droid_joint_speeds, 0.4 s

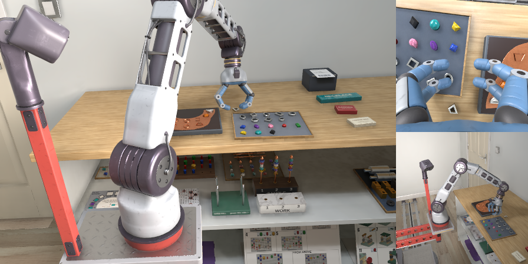R joints 28 26 97 -10 75 -119, 731 -264 58, -34 -2 -94, -9 100 1, 38, tips 18 -27 131, 18 27 131, -18 27 131, -18 -27 131. Torso joints 216. Base. Camera -352 -149 518, 89 2 -45, -1 -100 -5

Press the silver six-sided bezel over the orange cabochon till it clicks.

[0.19, 0.07, 0.09, -0.35, -0.42, -0.93, 0.70, 0.000, 0.000, 0.000, 0.000, 0.000, 0.000, 0.000, 0.000, 0.000, 0.000, 0.000, 0.000, 0.000, 0.000, 0.000, 0.000]
